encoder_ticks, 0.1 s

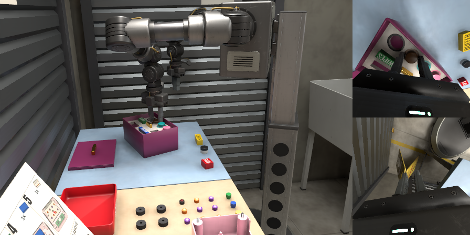R joints 94 40 -113 114 -70 -5 -75, 461 -280 132, 0 0 -100, -84 54 0, 19. L joints 90 22 -115 119 -66 -12 -98, 411 152 99, 0 -3 -100, -98 22 -1, 37. Torso joints 802. Base. Camera -83 1327 553, 30 -89 -33, -95 -31 -2
3122,2506,764,3345,1248,1992,1195,19,3077,2295,735,3401,1301,1915,933,37,802,0,0,2048

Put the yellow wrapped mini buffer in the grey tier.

3122,2506,764,3345,1248,1991,1195,19,3098,2298,746,3418,1290,1934,949,37,802,0,0,2048
